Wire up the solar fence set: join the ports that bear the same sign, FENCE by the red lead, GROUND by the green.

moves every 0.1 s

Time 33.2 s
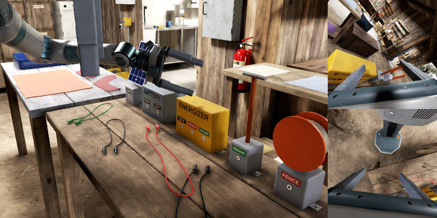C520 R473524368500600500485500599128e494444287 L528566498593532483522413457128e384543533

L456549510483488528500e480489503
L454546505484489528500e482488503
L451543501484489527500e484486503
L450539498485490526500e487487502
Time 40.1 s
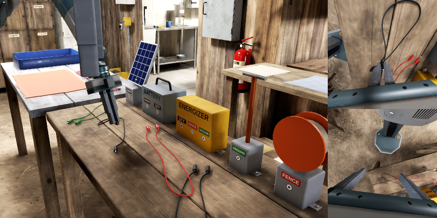C520 R473524368500600500485500599128e494444287 L455609511527594479561501579011e393473537

L512499558501462500500e517488496
L511498558501462500500e531484493
L511498558501462500500e548481488
L512499558501462500500e557483486
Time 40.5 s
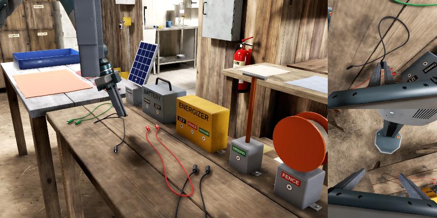C520 R473524368500600500485500599128e494444287 L459609532533594493520501598011e401468535

L514500557501462500500e554491487
L515502556501462500500e546500490
L518504555501461499500e543507492
L519507553501462499500e543513492
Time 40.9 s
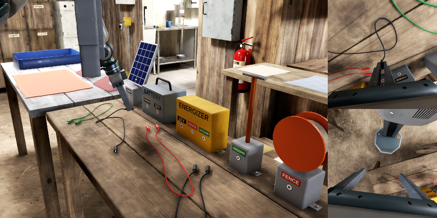C520 R473524368500600500485500599128e494444287 L465610552532594508474500597011e417467531

L521510544501469499500e538518494
L521511533500479500500e527521497
L516508520500489500500e515518500
Le508510500
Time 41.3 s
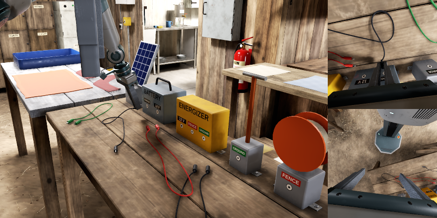C520 R473524368500600500485500599128e494444287 L472614565529594517447500585011e426472530

Le503506501
Le501502500
L499498498501499500500e500502502
Le500503502
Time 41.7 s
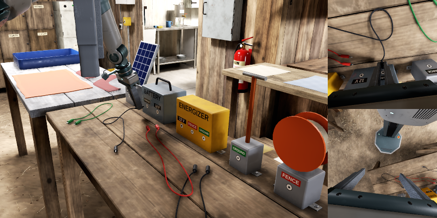C520 R473524368500600500485500599128e494444287 L472614566529594518446500584011e428473530

hold
hold
hold
hold
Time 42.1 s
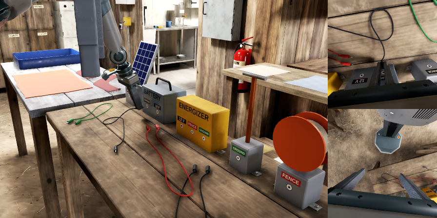C520 R473524368500600500485500599128e494444287 L473615566528594519446500584011e428473530

hold
L503498500
L507498502
L509498503
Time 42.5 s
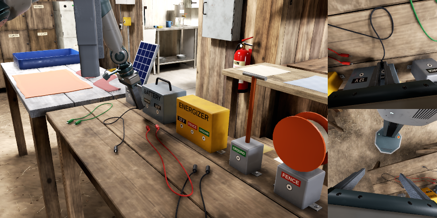C520 R473524368500600500485500599128e494444287 L474614566528594519446500584011e428473530

L507498503
L505498503
L504498503
L505498502
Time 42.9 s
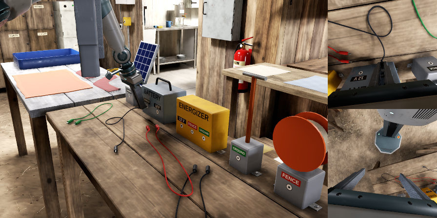C520 R473524368500600500485500599128e494444287 L476615568528594519446500584011e427475531

L507498503
L508498504500500499500
L509498505
L511498506
